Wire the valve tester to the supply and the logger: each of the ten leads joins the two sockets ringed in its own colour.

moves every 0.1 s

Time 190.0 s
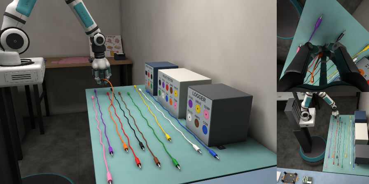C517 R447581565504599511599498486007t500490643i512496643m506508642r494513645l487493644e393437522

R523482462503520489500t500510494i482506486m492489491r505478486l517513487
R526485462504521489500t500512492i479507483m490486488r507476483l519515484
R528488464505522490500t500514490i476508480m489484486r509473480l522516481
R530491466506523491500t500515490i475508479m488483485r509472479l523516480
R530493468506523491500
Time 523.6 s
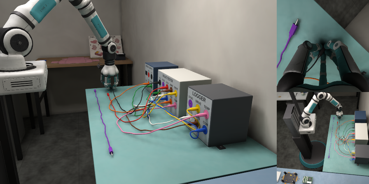C517 R455594581497599510600503496016t500484645i518495646m508511645r490516647l483493646e415455522

hold
R500496499t500506498i490503495m495494496r506489494l511505495
R500493498t500513492i479506487m489485488r513480486l522508487
R501488495t500519487i470510478m483477479r518473477l531512477
R502483491l528514477
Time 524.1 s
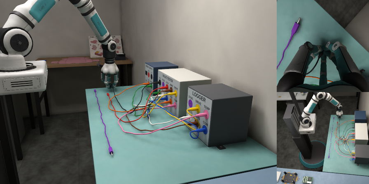C517 R456591580497599510600503496006t500489643i513495644m506507643r495512644l488492645e414453520

R504480483t500510494i480507486m489486488r510481486l520512485
R505481477t500508495i482506488m490488490r508482488l518511487
R503488483
Ri482507487
hold
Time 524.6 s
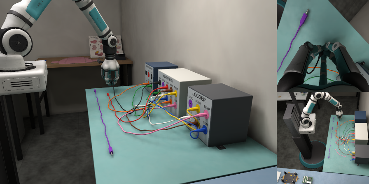C517 R458585573497599510600503496006t500489643i513496645m506507643r495512645l487492645e413448514

hold
hold
R501496498502503499500m490488490r507482488l518512487
R503493497504506499500
R507488495506512498500
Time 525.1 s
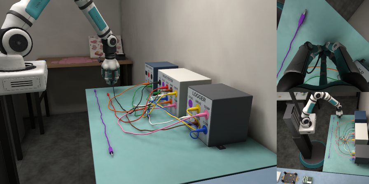C517 R459583573499599514599502489006t500489643i513496644m506507643r494512645l487492645e412447513

R510484494509517497500
R511482494511520496500i481507486r507481488l518513486
R512481493512521495500
R514481492512522494500t500510494i480507484m490487489r507480486l519514485
R516482491512522493500t500512492i477508481m488485486r509478483l522515482
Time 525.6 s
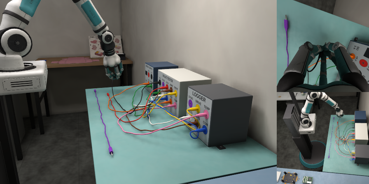C517 R466573571517593532588500452006t500489643i513496644m506507643r494512645l487493645e407440503

R518482490512521491500t500514491i474509479m486482484r511475481l525516479
R520482490511520490500t500515490i473509477m486481482r512474479l526516477
R522484489512519489500r511474480l526516478
R524488489512519488500
R526491488513520489500l526517478
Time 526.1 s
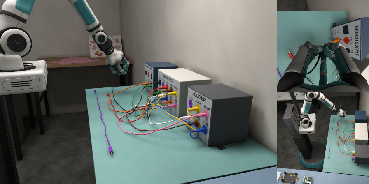C517 R479565566548579539564499423006t500490643i512496644m506507643r494512644l487493645e403436498

R527495489513520490500
R527498491513520491500
R527501492513520492500
R528504494513521493500
R528506495513521494500
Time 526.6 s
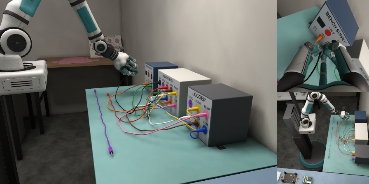C517 R496565562572561533531514406006t500490643i512496644m506507643r494512644l487493645e409440503

R526508496512520494500t501514491i473510476m486482483
R524508497510518493500
R518507499508513494500
R511504499505508496500
R505501499502504498500t501511493i475509479m488484486r508476483l523517481
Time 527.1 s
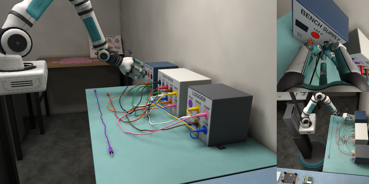C517 R506569561584550521509526404006t500490643i512496644m506507643r494512645l487493645e417449512

Rt501507496i480508484m492489491r504480488l517515486
hold
Rl518516486
hold
hold
R503499496499500506500
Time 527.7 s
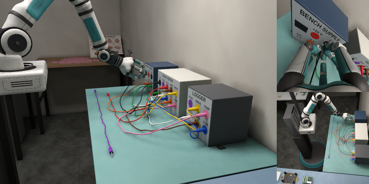C517 R506569561584551521508526404007t500489643i512496644m505507643r494513645l487493645e417449512

R505499494497500513500
R506497493496500515500t501508495i478508482m491487490r506478487l520517484
R506498494497500514500
R506501497498500509500t501507496i479508484m492489492r504479488l518516485
R505503498
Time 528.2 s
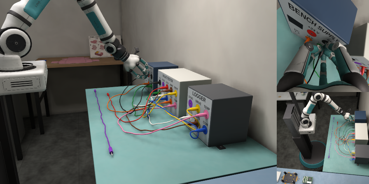C517 R510570559571568517503522402007t500489643i512496644m505507643r493513645l486493645e417446507

R503504498500500500500
R502502498i479507483
R501501498l518517485
R501501498t501508495i478508482m491487490r506478486l520517483
R503500499t501510493i475509479m490485487r508475483l523518480
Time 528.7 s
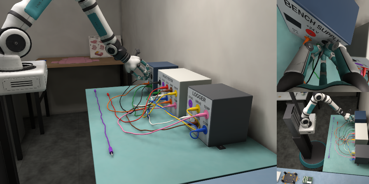C517 R511571558571568517503522403007t500490643i512496644m505507643r493513645l486493645e418448507

R503499500t501507496i479508483m492489491r504479487l518517485
R502498500
R502498500
R502498500t500509495i477508480m491486489r506476485l521518482
Rt500511493i474509477m489483486r509474482l524519479
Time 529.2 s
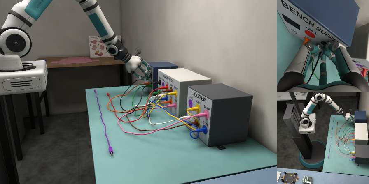C517 R512571558571568517502522403007t500490643i512496644m505508643r493513645l486493645e419448508

Rt500513491i472509474m488481484r510472479l526519476
hold
R501498499501500499500t500515489i468511469m485477479r513468474l530521471
R500500498502500493500t500519485i465512462m482474472r516465467l534522464
R499501498503500486500t500520485i464512460m482473471r517464466l535522463
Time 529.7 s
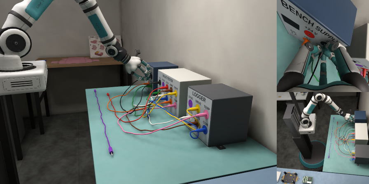C517 R512572558575563518504523403005t500491642i511496644m505507643r494512645l487494644e419448508

R498501499505500483500t500517488i466512464m483475475r515466470l533522467
R498500499506500482500t500512492i471510472m487480482r510471478l527520475
R499498499505500481500t500514491i469511469m486478480r511469475l529521473
R499498499505500481500t500516488i466512464m484476476r514466471l532521468
R501500500505499482500t500521483i470509472m483473472r517464465l535522462
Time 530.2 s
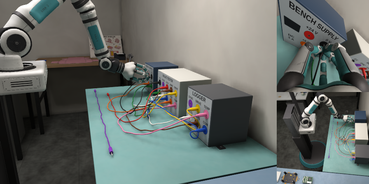C517 R511572558591534523513530405005t500491642i508498641m504508643r494512645l487494644e423456515

R501500500504499484500t500521482i471509472m483472471
R503497500501500495500t500521483r516464465
R505496500498501506500
R506494500497501511500r515464466l534521464
R508495501497500511500m484472471
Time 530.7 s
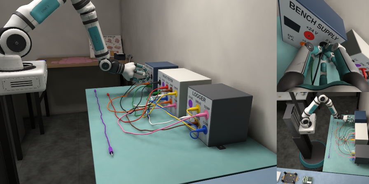C517 R512572558590537523512529405004t500492641i508498641m504508643r494513644l488494644e424457516

R508497501499500504500l534522464
R507499501501500497500r516464465
R510500502502500492500m481472468r520467465l536514466
R513500503503500491500
R514499503502500493500
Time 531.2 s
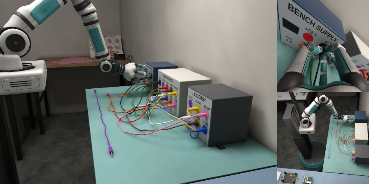C517 R513572559592530524514530406004t500492641i508498641m504508642r495512644l491492643e425459517

R515499503t500520484m481472469l533517467
R517500503
R514500503
R515500503
hold
hold
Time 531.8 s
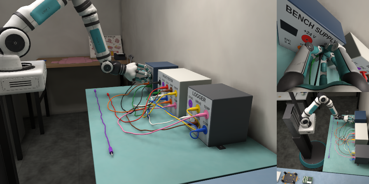C517 R515571559593529524515530406003t500493640i508499641m504508642r495512644l490492643e427460517

R508500501
R502499500501500500500
R500499499
R499499499500500500500l533518467
hold
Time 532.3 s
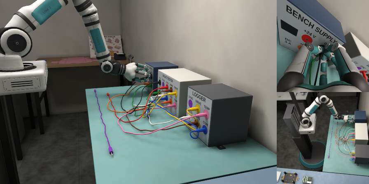C517 R514571559593529524515531406004t500492641i508498641m504507642r495512644l490491643e426459517

hold
Rt500511493i484505488m489484487r512481486l519510486
Rt500500499i499500500m500499500r500499500l501500500
R498499498t500499500i501500500m500500499r500500499l500500499
R497498498m500500499r500500499l500500499
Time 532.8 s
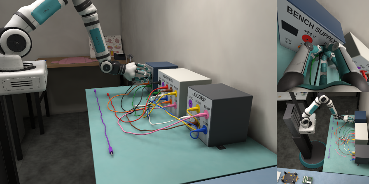C517 R514571559593529524515531406009t500490642i510498642m505509643r493515645l487490645e426459517

R492495497t500496501i503499500m503503500r498501499l497501499
R486491495499500500500t500490503i508497502m506507502r495503500l493501501
R480487493498500500500t500489504i509496504m507508503r494503501l493501502
R477485492497499502500t500491504i508496504m506507503r494503502l494502502
R475488493495496505500t500495502i506498502r497502501l496501501
